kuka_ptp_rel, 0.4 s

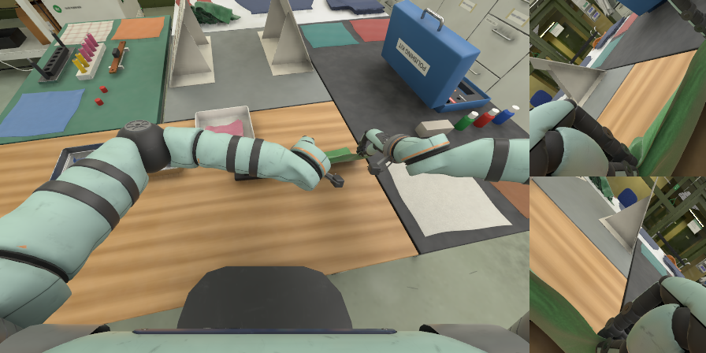R joints 75 86 -93 125 30 -49 104, 494 -284 893, 22 3 -98, 97 13 22, 0, tips 13 31 105, 18 41 105, 5 40 105. L joints 80 15 -79 100 56 -107 126, 462 -110 899, 21 -4 -98, -96 18 -21, 0, tips 12 -32 105, 17 -39 104, 5 -42 106. Torso joints 241. Base. Head 0 52. Camera 134 -2 1350, 51 0 -86, 0 -100 0

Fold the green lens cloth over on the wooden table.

R: PTP_REL {A1 -8.73, A2 0.52, A3 1.51, A4 2.81, A5 -13.14, A6 -2.32, A7 8.35}
L: PTP_REL {A1 -3.45, A2 -2.71, A3 -4.49, A4 1.57, A5 -4.73, A6 -3.95, A7 6.92}
SET_torso({t1 1.5})
